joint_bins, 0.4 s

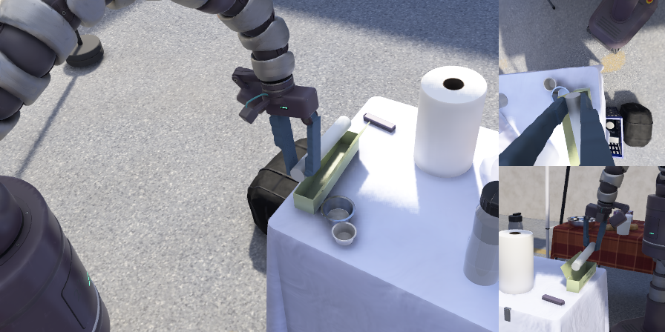R joints -18 21 -8 17 -5 18 -13, 579 206 123, 5 -21 -98, -75 64 -18, 32. Torso joints 249. Camera 459 -636 968, 2 72 -70, 98 -16 -13

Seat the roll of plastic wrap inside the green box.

132 141 124 114 117 140 138 51 128
